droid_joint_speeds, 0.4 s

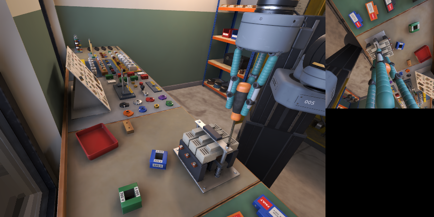R joints 16 40 -4 130 -17 62 -141, 342 -232 1144, 1 -1 -100, 93 -37 2, 31. Torso joints 881. Base. Camera 739 -276 1345, -78 -32 -54, -41 91 4

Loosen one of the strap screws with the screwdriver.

[-0.22, 0.27, 0.03, -0.02, -0.05, -0.01, 1.29, 0.85, 0.000, 0.000, 0.000, 0.000]
